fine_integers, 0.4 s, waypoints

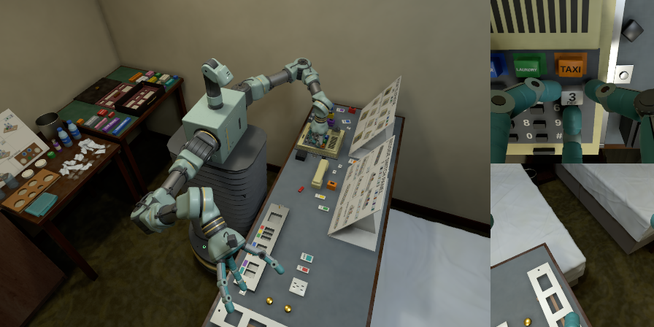R 485 -683 437, 76 -43 -49, -64 -63 -44, 142, tips 0 -82 147, 71 41 147, -71 41 147. L 422 304 47, 0 1 -100, 49 -87 -1, 21, tips 0 22 146, 17 -10 146, -12 -7 143. Base. Camera 640 -960 1182, -32 62 -71, 91 41 -6
48474,-68340,43662,-23441,13529,-15891,14210,0,-8186,14667,7072,4082,14673,-7077,4084,14671,42165,30407,4715,-30324,-7887,27,2059,0,2151,14627,1705,-974,14552,-1187,-694,14294,0,0,0

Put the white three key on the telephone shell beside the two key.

48435,-68286,43710,-23400,13541,-15940,14210,0,-8180,14669,7067,4080,14675,-7068,4079,14675,42119,30440,6202,-30332,-7900,27,2534,0,2098,14681,2311,-1299,14678,-1219,-716,14296,-20,-26,-4
